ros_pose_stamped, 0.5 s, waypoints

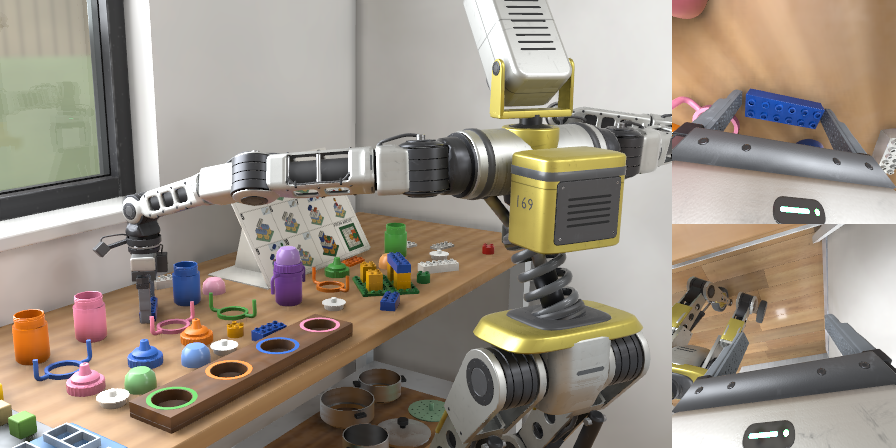R 308 -289 169, 0 0 -100, 51 -86 0, 107. L 423 645 15, 0 0 -100, 97 -25 0, 110. Base. Camera -1103 899 545, 89 -40 -23, -41 -91 0
right_pose: {position: {x: 0.3077, y: -0.2894, z: 0.1690}, orientation: {x: -0.964, y: -0.267, z: 0.002, w: 0.002}}
right_gripper: {position: 0.1071}
left_pose: {position: {x: 0.4226, y: 0.6448, z: 0.0153}, orientation: {x: -0.790, y: -0.614, z: 0.000, w: 0.003}}
left_gripper: {position: 0.1100}
base: {forward: 0.0000, left: 0.0000, turn_left: 0.000}

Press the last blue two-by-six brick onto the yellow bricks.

right_pose: {position: {x: 0.3076, y: -0.2894, z: 0.1690}, orientation: {x: -0.964, y: -0.267, z: 0.002, w: 0.002}}
left_pose: {position: {x: 0.4227, y: 0.6447, z: 0.0145}, orientation: {x: -0.790, y: -0.614, z: 0.000, w: 0.003}}
left_gripper: {position: 0.0849}
